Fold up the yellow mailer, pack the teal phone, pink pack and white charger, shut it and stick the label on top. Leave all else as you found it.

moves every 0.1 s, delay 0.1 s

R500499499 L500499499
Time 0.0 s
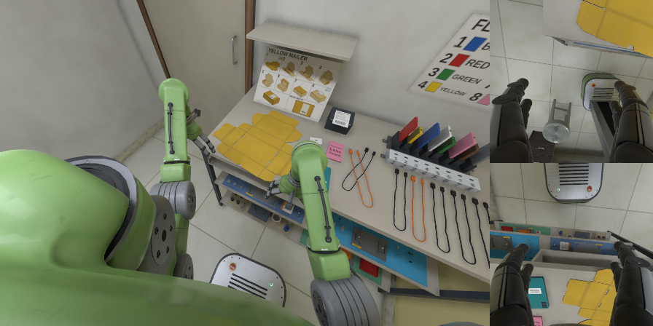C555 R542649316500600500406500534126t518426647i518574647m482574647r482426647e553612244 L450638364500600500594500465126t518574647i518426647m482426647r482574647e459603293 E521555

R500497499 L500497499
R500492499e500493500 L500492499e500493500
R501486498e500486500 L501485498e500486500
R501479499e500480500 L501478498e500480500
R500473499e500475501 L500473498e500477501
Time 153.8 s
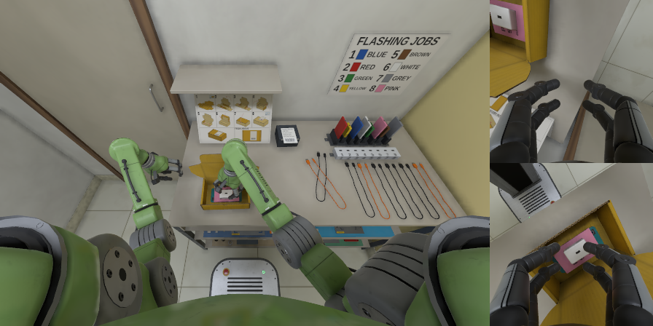C556 R485672331482598489415489551031t518477647i518525646m482525647r482475647e537619273 L422671351528594521409533476036t518526646i518474647m482474647r482527647e440632273 E500556

R508498496493525507500t500503499i500496499m500496499r500505499
R507499496493525508500t500510497i500487496m500487496r500514496
R508499496493525507500t500501500i500499500m500498500r500502500
R508499496493525507500t500498501m500502501r500498501
R507498495494526507500
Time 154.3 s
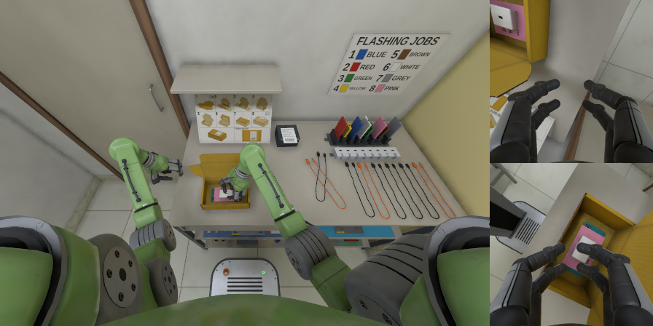C556 R488671329464593490449490585018t518483645i518517645m482517645r482484645e544620267 L422671352528594521409533476036t518526646i518474647m482474647r482527647e440632273 E500556

R507498495494525507500i500502501
R508499495493525507500t500499500
R507499495494523507500
R504499497496514504500
hold
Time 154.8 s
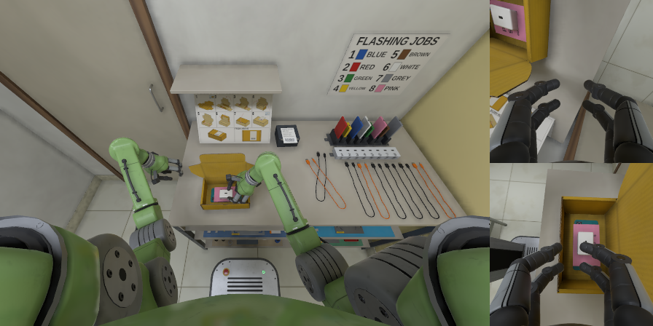C556 R491671327450587498492498600026t518479646i518521646m482521646r482480646e550621258 L422671352528594521409533476036t518526646i518474647m482474647r482527647e440632273 E500556

R501499500500501500500
hold
hold
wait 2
L501499498
L501498498
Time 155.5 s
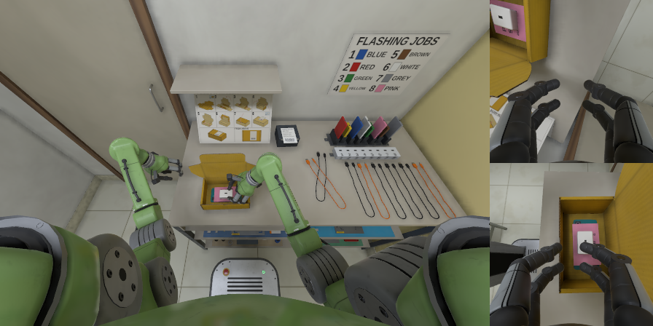C556 R491671327450587499494498600026t518479646i518521646m482521646r482480646e550621257 L422671352528594521409533476036t518526646i518474647m482474647r482527647e440632273 E500556

hold
hold
hold
B498504500
B494515499
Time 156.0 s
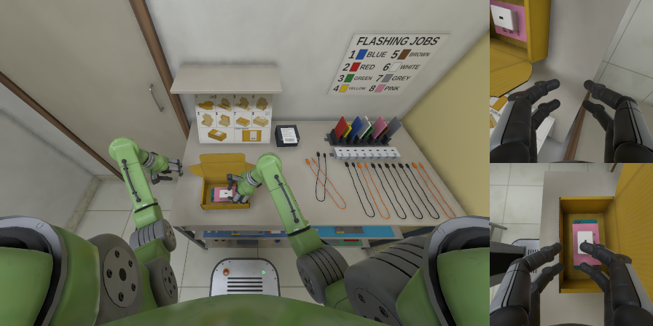C556 R491671327450587498494498600026t518479646i518521646m482521646r482480646e550621257 L422670351528594521409533476036t518526646i518474647m482474647r482527647e440632273 E500556

B489528499
R495499497 B486537499
B485538499
B488531499
B494517499
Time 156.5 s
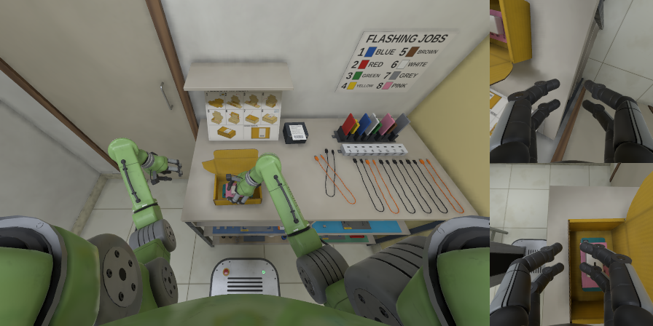C556 R491670327451587499494498600026t518479646i518521646m482521646r482480646e553621258 L422671351529594521409533476036t518526646i518474647m482474647r482527647e443632274 E500556

hold
L512498503500500501500
hold
hold
L493500497
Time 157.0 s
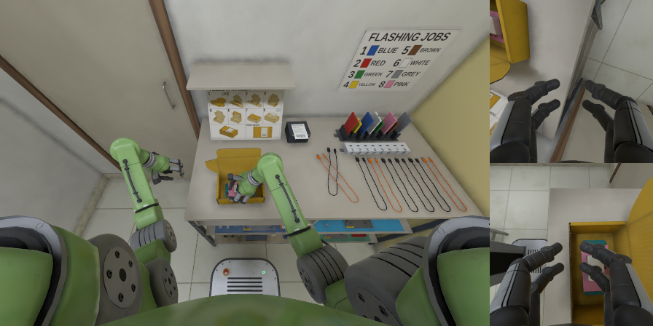C556 R490671327450586498494498600026t518479646i518521646m482521646r482480646e548621256 L422670351528594521409533476036t518526646i518474647m482474647r482527647e438633272 E500556

hold
hold
hold
hold
R504500500 L515499502499505491500
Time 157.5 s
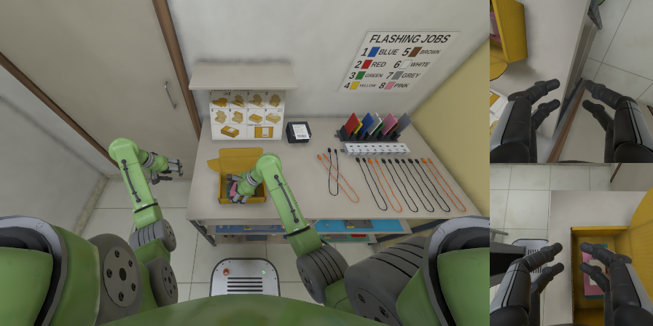C556 R491671328450587499494498600026t518479646i518521646m482521646r482480646e551621257 L422671352529593521409534476036t518526646i518474647m482474647r482527647e441632273 E500556

R502500499500500501500 L523500504499510480500
L525500505499512476500
L525501504499512475500
L526501505498512475500
L525500505498511477500
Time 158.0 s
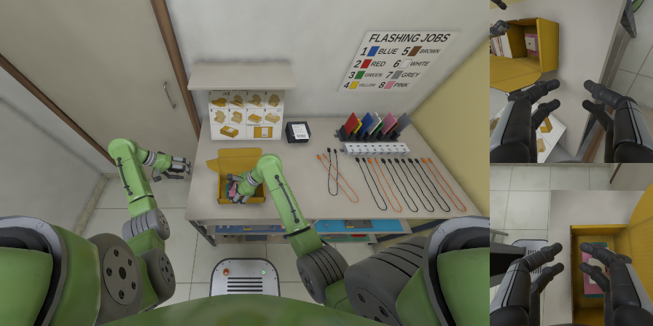C556 R491671327450586498494498600026t518479646i518521646m482521646r482480646e551621257 L435671354563577511424564491036t518526646i518474647m482474647r482527647e435628280 E500556

L517499503500506486500
L507499500501502495500
hold
hold
hold
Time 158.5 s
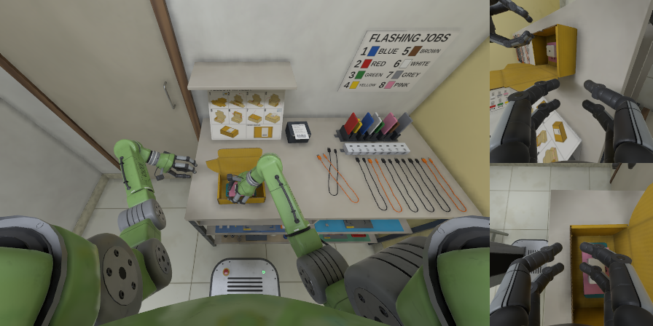C556 R491671327450586498494498600026t518479646i518521646m482521646r482480646e550621256 L440671355576564505436577496036t518526646i518474647m482474647r482527647e432625285 E500556

L501499499
hold
R500500500
hold
hold
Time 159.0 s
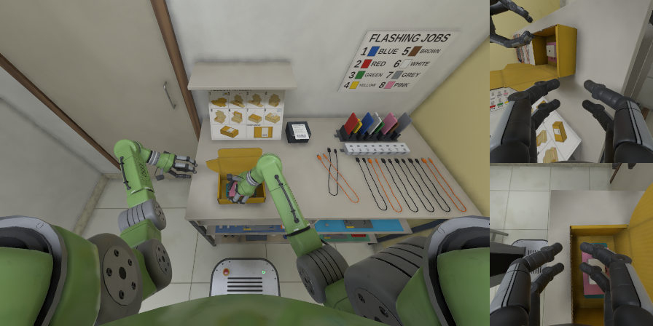C556 R490671327450586498494498600026t518479646i518521646m482521646r482480646e551621256 L441671355576564505436576496036t518526646i518474647m482474647r482527647e432625285 E500556

hold
R502513499 L508498516
R503527499 L517497533
R503531500 L523497534
R502527500 L527497525
R501523499 L531496513
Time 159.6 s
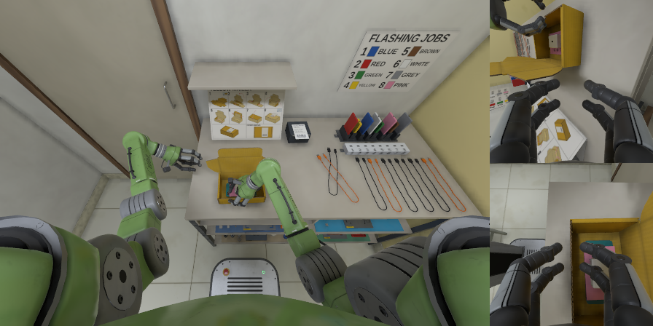C556 R491680328450586498494499600026t518479646i518521646m482521646r482480646e551624257 L446670366576564504436577496036t518526646i518474647m482474647r482527647e432622294 E500556

R501521497 L531495503
R501513497 L520496498
L507498498500500500500
hold
L500500500
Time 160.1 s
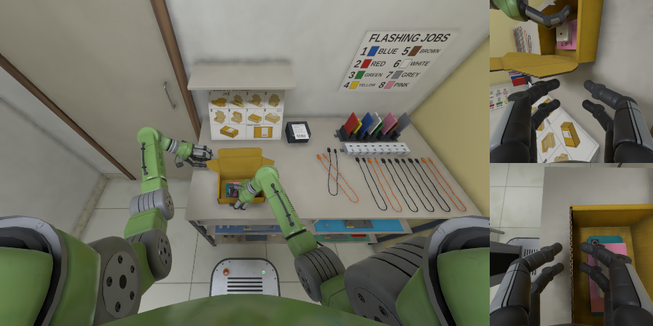C556 R491689328450586498494498600026t518479646i518521646m482521646r482480646e550626257 L457669369576565505435576496036t518526646i518474647m482474647r482527647e436623294 E500556

hold
hold
hold
L500499499
hold
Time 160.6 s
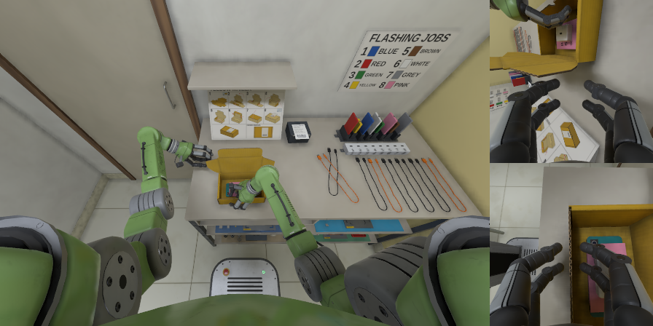C556 R491689327450586498494498600026t518479646i518521646m482521646r482480646e551626256 L457669369576565505436576496036t518526646i518474647m482474647r482527647e437623294 E500556

hold
hold
Rt500504500i500495500m500496500r500505500
hold
Rt500504500i500495500m500495500r500505500
Rt500504500i500495500m500495500r500505500
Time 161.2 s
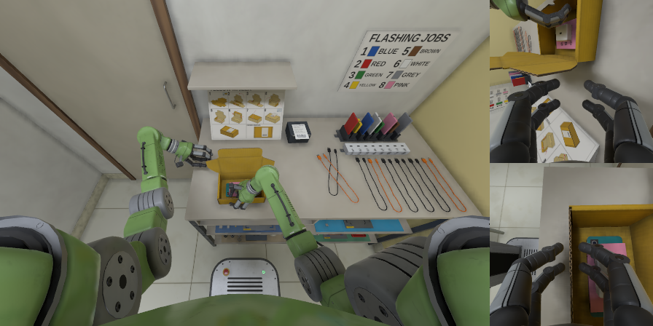C556 R491689327450586498494498600020t518482646i518518647m482519646r482483647e551626257 L457669370576565505436576496036t518526646i518474647m482474647r482527647e437623294 E500556

Rt500504500i500495500m500495500r500505500
Rt500504500i500495500m500495500r500505500
Rt500504500i500495500m500495500r500505500
Rt500504500i500495500m500495500r500505500
Rt500504500i500495500m500495500r500505500
